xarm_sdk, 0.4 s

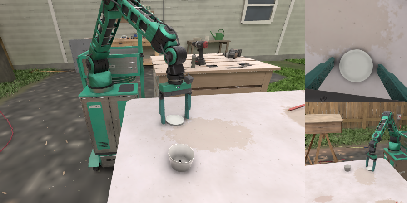R 751 380 15, 8 2 -100, 27 -96 0, 110. Camera 1342 246 395, -90 5 -44, 7 100 -3
arm.set_servo_cartesian([751.2, 380.4, 15.5, 179.8, -5.0, 15.9])
arm.set_gripper_position(729)

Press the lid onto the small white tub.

arm.set_servo_cartesian([751.4, 380.6, 15.4, 179.8, -5.0, 15.9])
arm.set_gripper_position(463)
